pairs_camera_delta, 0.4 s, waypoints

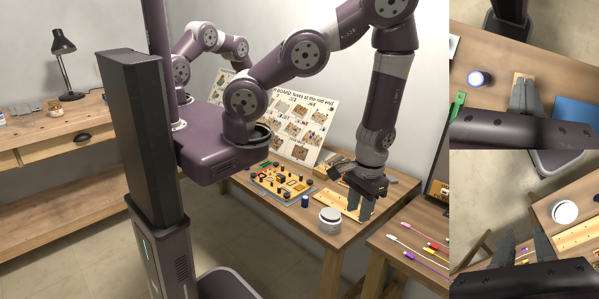R 350 162 769, 5 88 48, -33 -44 84, 33. L 47 37 1311, -26 95 17, -69 -31 65, 5. Base. Camera 678, -5 -88 -47

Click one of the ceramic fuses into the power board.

R: position x=+0 y=+0 z=+0 | L: position x=+0 y=-6 z=-3 grip=-5 | base forward=+0 left=+0 turn_left=+0.0
